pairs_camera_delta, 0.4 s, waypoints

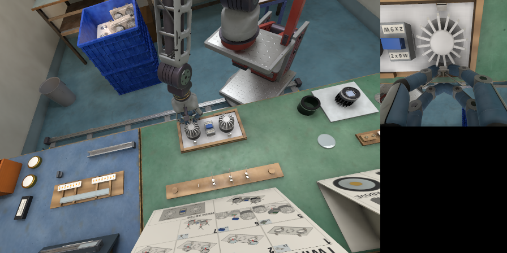R -1 -38 732, 17 47 87, -97 22 7, 11, tips 18 -14 145, 18 14 146, -18 5 145, -18 -4 145. Base. Camera 655, -17 -46 -87

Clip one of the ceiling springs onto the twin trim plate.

position x=+2 y=+5 z=+9 rotation rx=+0.2 ry=+0.0 rz=+0.0 grip=-11 thumb thumb_x=+0 thumb_y=+31 thumb_z=-19 index index_x=+0 index_y=-44 index_z=-31 middle middle_x=+0 middle_y=-39 middle_z=-32 ring ring_x=+0 ring_y=+40 ring_z=-33 | base forward=+0 left=+0 turn_left=+0.0
